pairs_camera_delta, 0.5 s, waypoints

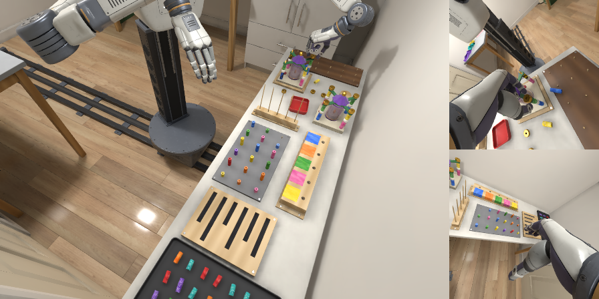R -69 -242 696, -4 58 81, 61 66 -44, 96, tips 15 -12 123, 21 106 124, 4 106 125, -13 107 122, -28 104 102. L 385 -411 1045, -4 59 81, 91 35 -21, 14, tips 15 -26 124, 15 -68 125, 6 -43 74, -10 -40 66, -22 -39 59. Base. Camera 1517, 4 -58 -81

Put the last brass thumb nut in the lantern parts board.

R: position x=+0 y=+0 z=+1 | L: position x=+0 y=+0 z=+1 rotation rx=-0.3 ry=+10.5 rz=+14.0 grip=-1 thumb thumb_x=+0 thumb_y=+0 thumb_z=+0 index index_x=+0 index_y=+0 index_z=+0 middle middle_x=+0 middle_y=+0 middle_z=+0 ring ring_x=+0 ring_y=+0 ring_z=+0 little little_x=+0 little_y=+0 little_z=-1 | base forward=+0 left=+0 turn_left=+0.0
